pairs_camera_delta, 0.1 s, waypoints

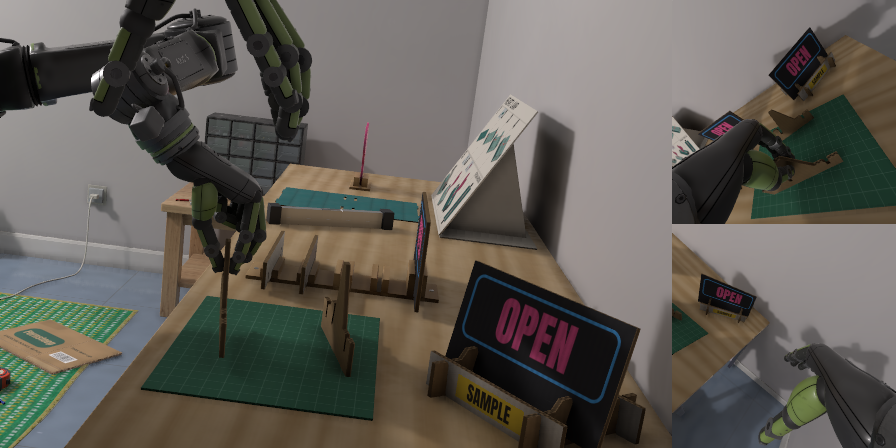R -91 -76 581, -11 97 23, 99 10 8, 96, tips 15 -12 123, 21 106 124, 4 106 125, -13 107 122, -28 104 102. L -124 41 1021, -3 97 25, -98 2 -19, 1, tips 15 -38 125, 23 -53 126, 7 -54 125, -11 -42 56, -22 -42 51. Base. Camera 392, 11 -97 -22

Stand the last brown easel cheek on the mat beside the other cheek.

R: position x=+0 y=+0 z=+1 rotation rx=-0.1 ry=+0.0 rz=-0.1 | L: position x=+0 y=+2 z=+0 rotation rx=-0.3 ry=-1.0 rz=-0.2 grip=-1 thumb thumb_x=+2 thumb_y=-15 thumb_z=-6 index index_x=-2 index_y=+8 index_z=-3 middle middle_x=-1 middle_y=+7 middle_z=-4 ring ring_x=+1 ring_y=+0 ring_z=+0 little little_x=+1 little_y=+1 little_z=+1 | base forward=+0 left=-1 turn_left=+0.0
